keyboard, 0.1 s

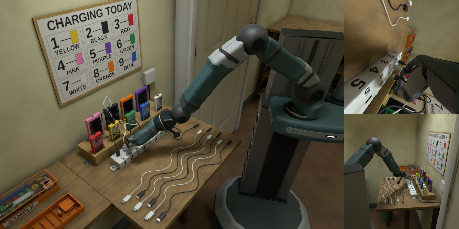R -169 680 771, -72 51 46, -53 2 -85, 4, tips 18 33 107, 18 58 109, 7 45 64. Base. Camera 749, 0 59 81, 100 0 0

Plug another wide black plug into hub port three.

> a1 f2 x4
